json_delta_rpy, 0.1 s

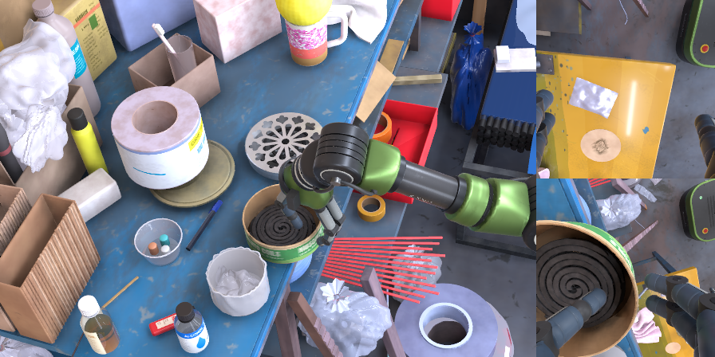R 801 -77 1321, 0 0 -100, -97 23 0, 36, tips 0 -27 146, 12 26 147, -12 26 147. L 601 221 944, 0 0 -100, -100 0 0, 126, tips 0 75 145, 12 -74 147, -12 -74 147. Camera 440 752 2527, 30 -58 -76, -94 -34 -11

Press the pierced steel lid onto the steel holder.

{"right": {"position": {"x": 6.2, "y": 0.3, "z": 0.0}, "rotation": {"roll": 0.0, "pitch": 0.1, "yaw": -0.5}}}
